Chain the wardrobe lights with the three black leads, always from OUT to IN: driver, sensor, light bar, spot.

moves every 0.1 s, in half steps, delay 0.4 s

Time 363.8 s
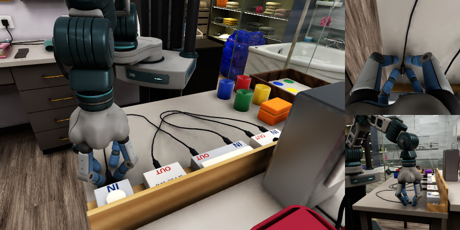C531 R472583330500600500596500471033t500474657i526500658m500526658r474500658e466480391

Rt500506500i495500500m500494500r506500500
Rt500511500m500490500
Rt500505500i495500500m500494500r506500500
Rt500505500i495500500m500494500r506500500
Ri495500500r505500500
Rt500506497i492500496m500491496r509500496
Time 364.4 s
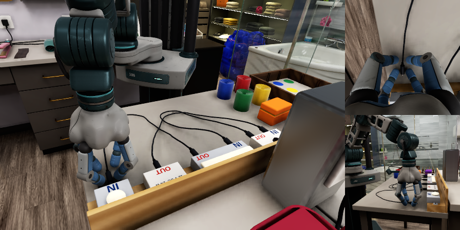C531 R472583330500600500594500467031t500475657i525500658m500525658r475500658e466480391

Rt500512493i483500490m500481489r519500489
R501500498t500500501i499500500m500498499r503500499
Rt500496502i504500502m500498499r503500499
R502500497t500498501i501500501m500493497r508500497
Ri498500499r508500496
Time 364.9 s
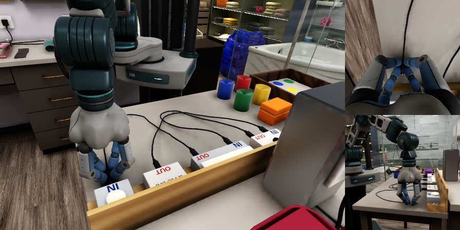C531 R472583330500600500594500467014t500484657i517500657m500518658r481500658e466480391

hold
R500500500i498500499
hold
hold
Rt500499500i500500499m500495497r506500497
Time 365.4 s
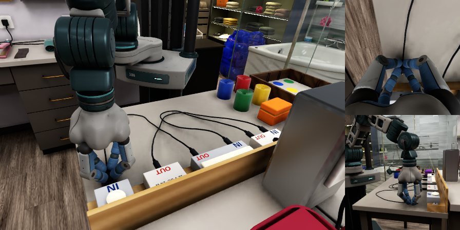C531 R473583329500600500594500467010t500486656i513500655m500516657r483500657e466480391

Rt500495501i506500501m500501499r500500499
Rt500489502i512500503m500508500r493500500
Rt500489502i513500503m500510501r491500500
Rm500509501r491500501
Rm500505501r495500501
hold
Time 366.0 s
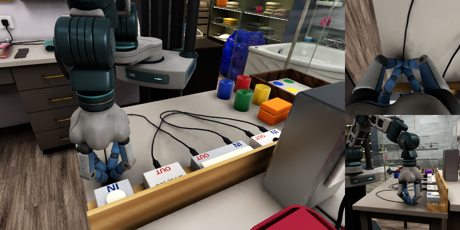C531 R473583329500600500594500467014t500484656i514500655m500517657r482500657e466480390

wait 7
R500502500500504500500
R501502503500506500500
R501502503500506500500
hold
R498500499500500500500r501500500
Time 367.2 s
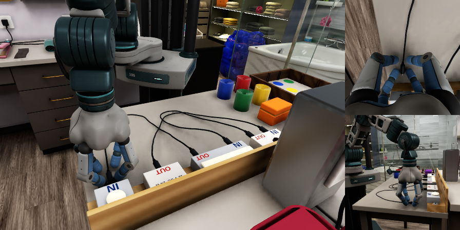C531 R473583329500600500594500467033t500474658i526500657m500526658r474500658e466480390

Rt500506500i494500500m500494500r506500500
Ri490500500
Rt500506500i495500500m500494500r506500500
Rt500506500i495500500m500494500r506500500
Rt500502499i497500499m500496499r504500499
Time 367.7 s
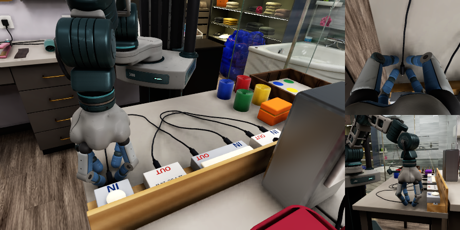C531 R473583330500600500593500463033t500474658i526500657m500526658r474500658e466480391

Rt500507496i488500494m500488494r512500494
Rt500512493i480500489m500479488r521500488
R501500498t500515492i477500486m500475485r525500485
R501502498t500512493i480500487m500473483r527500483
R502504497m500477486
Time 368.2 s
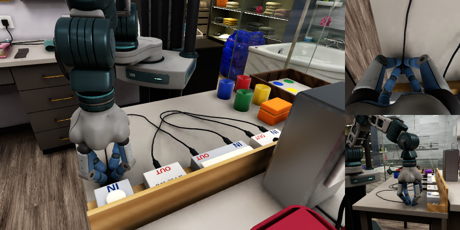C531 R473583329500600500593500464017t500483658i517500657m500519658r481500658e466480391

Rr524500485
Rr523500485
R501504498
hold
hold
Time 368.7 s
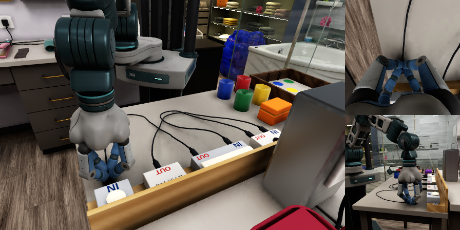C531 R473583329500600500593500464005t500489654i509500653m500514655r486500655e466480390

hold
R501502498
R501498498
R501492498
R500484500
R499476497500498500500
R499472493498494499500
R498470487498494499500
R499470486498494499500
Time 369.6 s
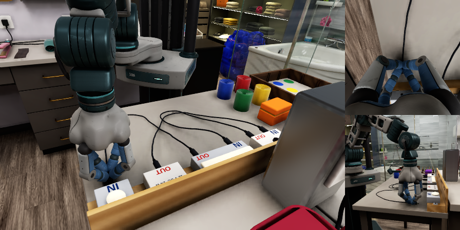C531 R473583329500600500593500464005t500489654i509500653m500514655r486500655e466480390

R502478485498494499500
R504488484
R506494485500498500500
R506498490i480500487
R503500495
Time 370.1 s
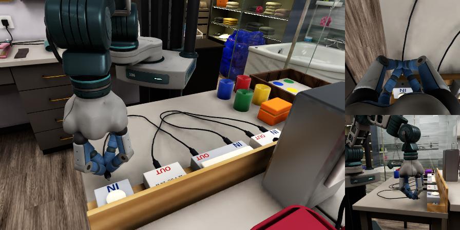C531 R473575326501600499595499467005t500489654i509500653m500514655r486500655e466479392

hold
Rt500511494m500476485r524500485
hold
hold
R504498493502500501500
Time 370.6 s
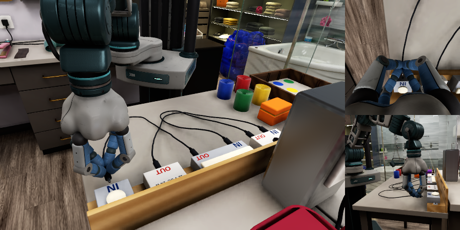C531 R474574323501600498595499469005t500490653i509500653m500514655r486500655e467480390

R508498486505498503500
R509500484505498503500t500510494i482500488m500478486r523500486
R507500488
R503500490t500509495i483500489m500479487r522500487
R502500492
R504500493
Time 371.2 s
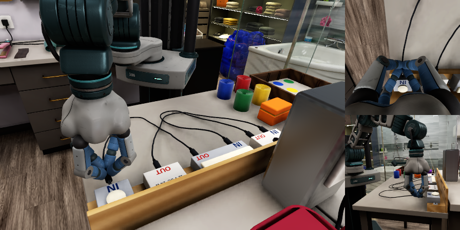C531 R475573321500600501595501470004t500490654i509500653m500514655r486500655e468482388

R505500491
Ri484500490m500480488r521500488
hold
Rr520500488
Rt500508495
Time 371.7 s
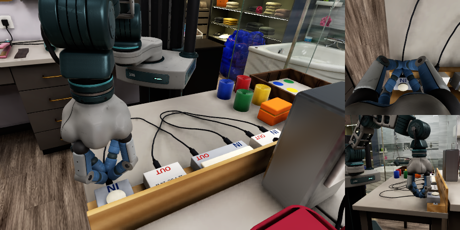C531 R475574320499600502595501470005t500490654i509500653m500514655r486500655e469484386

Rt500508496i485500491m500481489
R504500497
R501500503
R501498503r519500489
R501498503500500500500t500507496i486500492m500482490r518500490
R500498500i487500492m500483490r517500490
R502500497t500506497i488500493m500484491r517500491
R504500493r516500491
R505500491i489500494m500485492r515500492
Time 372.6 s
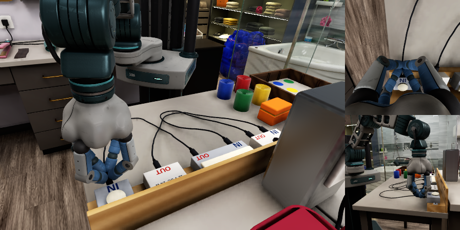C531 R476573320499600501595501470005t500490654i509500654m500514656r486500656e469483387

Rt500505497
Rt500505498i490500495m500486493r514500493
Rt500504498i491500495m500487493
Rr513500493
Rt500503498i493500496m500490494r511500494
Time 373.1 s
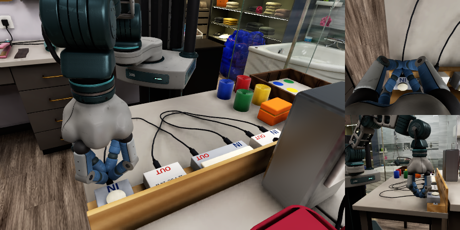C531 R476573320499600502595501470005t500490654i509500654m500514656r486500656e470484386

R505500491t500502499i494500497m500491495r510500495
R507500488i495500498m500491496r509500496
R508500486t500502499i495500497
R506500485
R506500485t500502499m500492496r508500496
R509500484t500501499i496500497m500493496r507500496
R509498484i496500498
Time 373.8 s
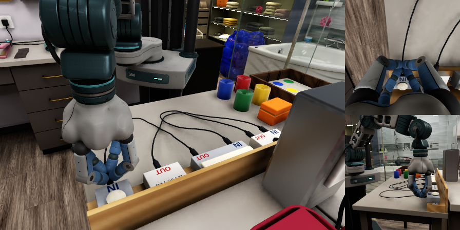C531 R476573319499600502595502470006t500489655i510500655m500514656r486500656e470485385

R507498488
R507498488t500502499i494500497m500491495r509500495
R507498488t500504499i492500496m500488494r512500494
Rt500505498i491500495m500487493r513500493
hold
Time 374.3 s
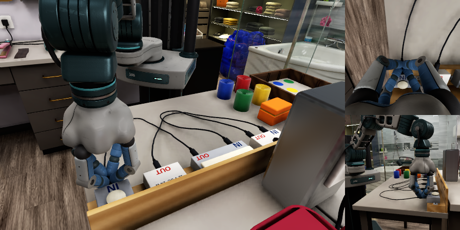C531 R477573317499600503595502470006t500489654i510500654m500514656r486500656e471486384

Rt500495502i506500503m500502501r498500501
hold
Rt500496502m500502502r498500502
R506500490m500503502r497500502
R504500493
R503500495
R501500498t500496500i504500500m500508501r492500501
Rm500509501r491500501
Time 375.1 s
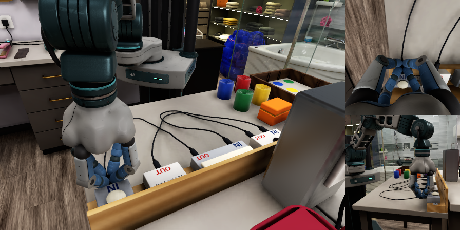C531 R477573317499600502595502470011t500485657i514500657m500514657r486500657e471486384

Rm500509501r491500501
Rm500509502r491500502
Rt500495500i506500500m500514502r486500502
R501500498m500515503r485500503
R499500502t500495500i506500500m500517503r483500503
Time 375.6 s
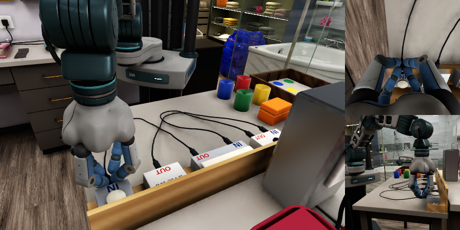C531 R477573317499600502595501470014t500482657i517500657m500515657r485500657e471485385

R495498509498500499500m500515503r485500503
R494496515497500498500m500513503r487500503
R496496511
R497498505m500501501r499500501
Rm500493499r507500499
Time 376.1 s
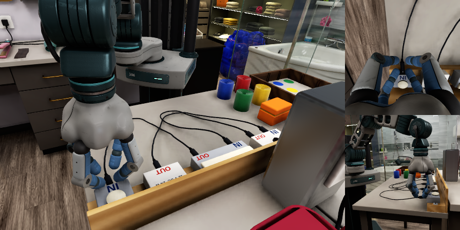C531 R476573319499600501595501470031t500475657i524500657m500526657r474500657e470485385

Rm500491498r509500498
hold
Rm500496499r504500499
Rr502500500
R500500500
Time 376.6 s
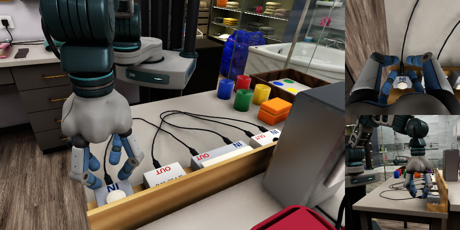C531 R476572320500600500595500470038t500474657i526500657m500532659r468500659e469482388

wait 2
R494504506
R491506511
R492508509
R497510505
R499512502
R500510500
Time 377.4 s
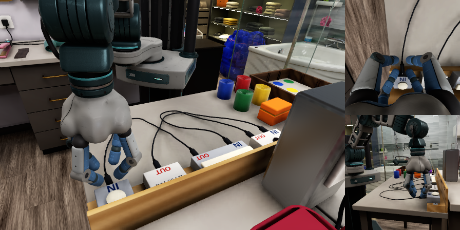C531 R475572321500600500595500470033t500474657i526500657m500526657r474500658e468482388

R500506500
hold
hold
hold
hold
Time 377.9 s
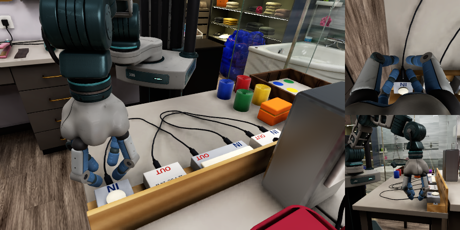C531 R474575322500600500595500470033t500474657i526500657m500526657r474500658e468482388

Rt500504500i496500500m500496500r505500500
hold
Rt500504500i496500500m500495500r505500500
Rt500504500i496500500m500495500r505500500
Rt500504500i496500500m500495500r505500500
Rt500504500i496500500m500495500r505500500
Rt500504500i496500500m500501500r501500500
Rt500504500i496500500r500500499
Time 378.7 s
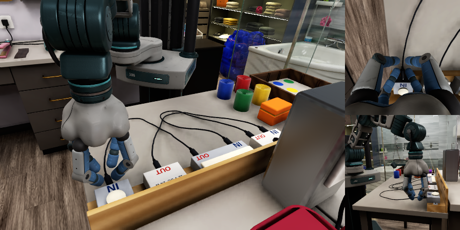C531 R474575322500600500595500470025t500478657i522500657m500523657r478500658e468482388

Rt500504500i496500500m500501499
Rt500505500i495500500
Rt500505500i495500500
Rt500505500i495500500
Rt500505500i495500500
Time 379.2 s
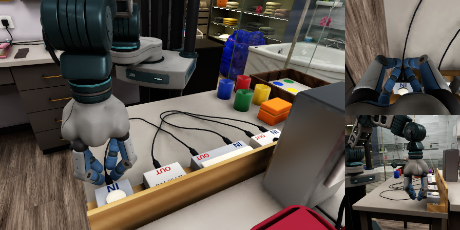C531 R474575322500600500595500470018t500484657i517500657m500521658r480500658e468482388

Rt500506500i494500500
Rt500507499i493500499
Rt500508499i492500499
Ri490500498
Rt500512494i484500492m500490496r511500496
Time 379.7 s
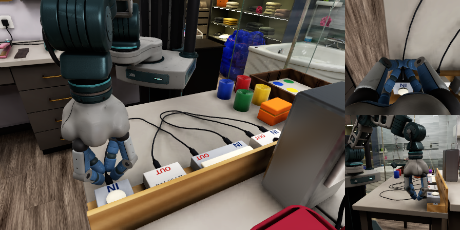C531 R474575322500600500595500470012t500490658i512500658m500521657r480500657e468482388

Rt500525483i465500475m500470483r530500483
Rt500534474i453500459m500459471r541500470
Rt500532476i455500461m500466475r534500474
Rt500532476i454500460m500473479
Rt500532476m500473479r533500474
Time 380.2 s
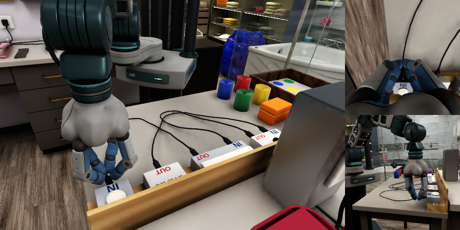C531 R474575322500600500595500470009t500492661i511500661m500520657r482500657e468482388

Rt500533475i453500458m500472478r533500473
Rt500530475i454500458m500471477r534500472
Rt500526479i458500462m500475480r531500475
Rt500510489i477500481m500490493r515500490
Rt500490498i504500495m500509503r495500501
Rt500484500i514500499m500516506r487500504
Rt500485501i514500500m500515506r487500504
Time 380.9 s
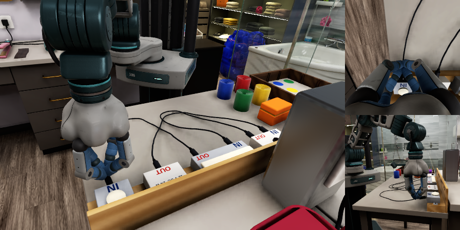C531 R474575322500600500595500470000t500493658i509500660m500507652r490500654e468482388

Rt500491501i510500501m500513505r491500502
Rr496500501
Ri501500500m500502501r499500500
hold
Rt500501500m500499500
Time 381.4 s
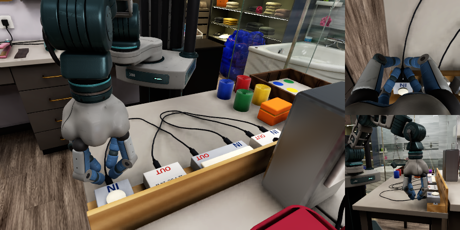C531 R474575322500600500595500470024t500478657i521500658m500520656r479500657e468482388

Ri499500500r501500500
Rm500499500
hold
Rm500499500
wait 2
Rt500498500i502500500m500502500r498500500
hold
R499500502
R497500505
R496500507
R496500507
R496502507
R497504505
R498506503t500501500i496500499m500496499r504500499
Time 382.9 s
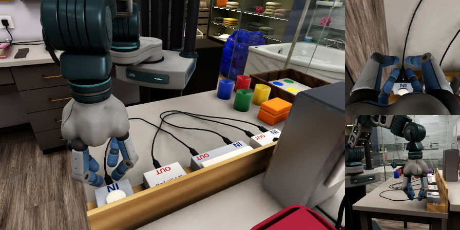C531 R474575323500600500595500470030t500475657i525500658m500524658r476500658e467481389

R499506502t500506497i489500495m500489495r511500495
R499504502t500502499i495500498m500495498r505500498
Rt500506497i490500495m500490495r510500495
Rt500498501i501500501m500501501r498500501
Rt500503499i495500498m500495498r505500498
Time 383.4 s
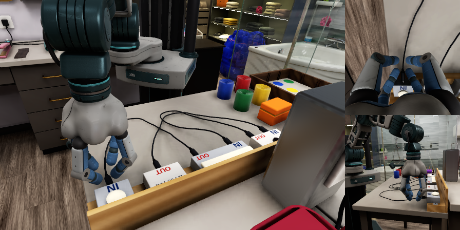C531 R473576324500600500595500470029t500476657i524500658m500524658r476500657e467481389

Rt500506498i491500496m500491496r509500496
Rt500497502i507500503m500507503r493500503
Rt500495503m500511505
Rm500511505r487500506
Rm500505502r494500503
